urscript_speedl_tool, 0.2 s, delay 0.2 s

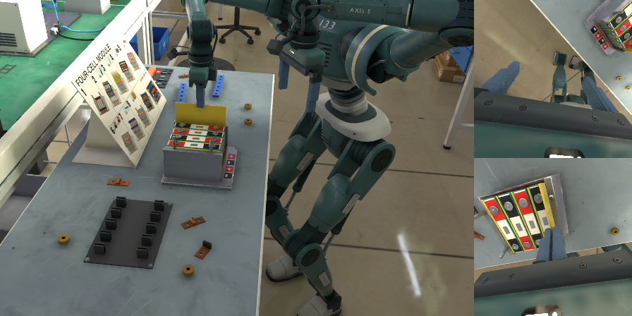R -78 646 1213, 0 100 0, 10 0 100, 2. L 157 494 983, 0 100 0, -44 0 90, 110. Base. Camera 824, 2 57 82, 100 -4 0

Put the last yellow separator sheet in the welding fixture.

speedl(in_tool([-0.001, 0.001, 0.101, 0.00, 0.00, 0.00]), a=5) # right
rq_move(255) # right
speedl(in_tool([0.000, 0.000, 0.000, 0.00, 0.00, 0.00]), a=5) # left
rq_move(0) # left
set_base([0.000, 0.000, 0.00])
